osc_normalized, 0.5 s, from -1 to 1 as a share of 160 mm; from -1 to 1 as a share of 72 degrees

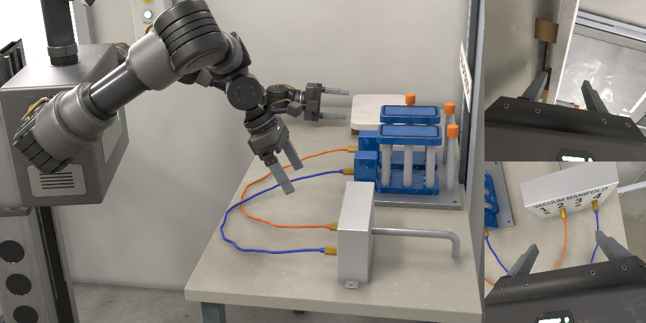R 542 -170 167, 44 -9 -89, -21 -98 0, 110. L 734 544 72, 98 -17 -9, 9 -2 100, 67. Base. Camera 493 -1485 771, -4 92 -40, 100 2 -6

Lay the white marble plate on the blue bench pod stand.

[-0.002, 0.002, 0.001, 0.000, 0.000, 0.000, -1.00, 0.395, -0.064, -0.039, 0.000, 0.000, 0.000, -0.21, 0.000, 0.000, 0.000]
